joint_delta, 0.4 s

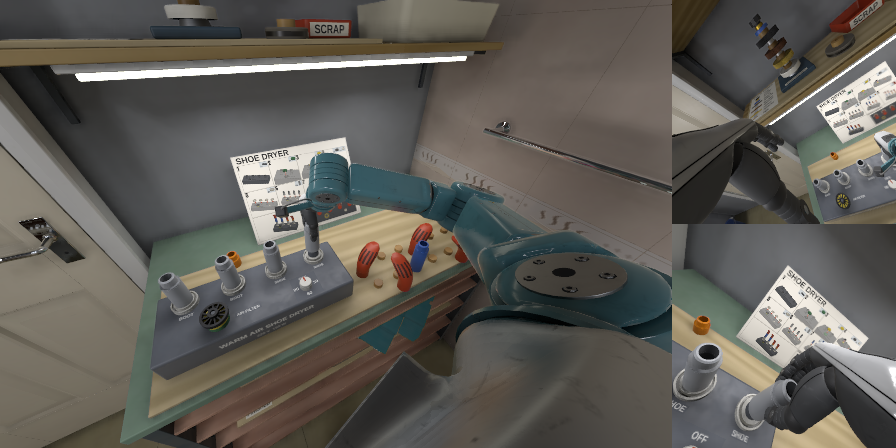R joints 59 58 -50 124 42 -97 75, 479 -295 182, 0 4 -100, 91 -42 -1, 29, tips 14 23 124, 22 67 125, 4 67 126. L joints 151 -15 -78 37 -85 108 -125, 402 -79 616, 0 0 -100, -100 0 0, 96, tips 15 12 123, 21 -106 124, 4 -106 125. Torso joints 348. Base. Camera 118 -57 563, 57 -51 -64, -67 -74 0

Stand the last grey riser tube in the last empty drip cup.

R480501493496482520505485t503530490i498480493m501488496 L500500500499500500500500
